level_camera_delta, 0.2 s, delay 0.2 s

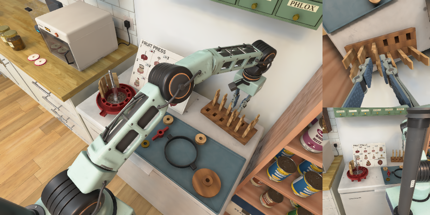R 344 641 548, 6 100 5, -68 0 74, 21. Base. Camera 815, 1 77 64, 100 -1 0

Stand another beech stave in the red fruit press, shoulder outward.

R500534500499499500500 B500500500
